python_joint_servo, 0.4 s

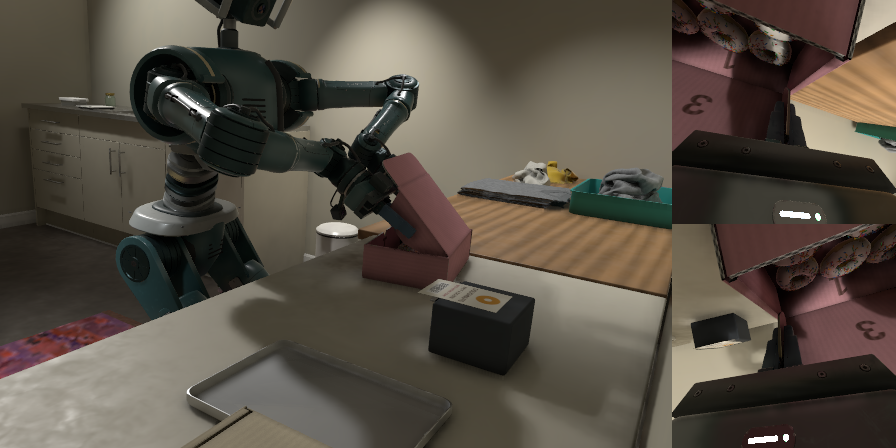R joints 79 39 -100 126 16 -87 101, 495 -123 906, 83 -4 -55, 8 100 5, 3. L joints 97 30 -119 124 22 -81 118, 501 94 906, 84 0 -54, -5 100 -7, 3. Torso joints 346. Base. Camera 721 -1096 1157, -35 91 -24, 93 37 5
right.servo_j([1.381, 0.689, -1.745, 2.206, 0.286, -1.510, 1.768])
right.gripper.move(0.003)
left.servo_j([1.689, 0.516, -2.070, 2.157, 0.391, -1.411, 2.054])
left.gripper.move(0.003)
torso.move(0.346)
base.move(0.000, 0.000, 0.000)

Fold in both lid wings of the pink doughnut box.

right.servo_j([1.380, 0.689, -1.747, 2.204, 0.286, -1.507, 1.769])
right.gripper.move(0.005)
left.servo_j([1.705, 0.529, -2.067, 2.171, 0.426, -1.386, 2.039])
left.gripper.move(0.018)
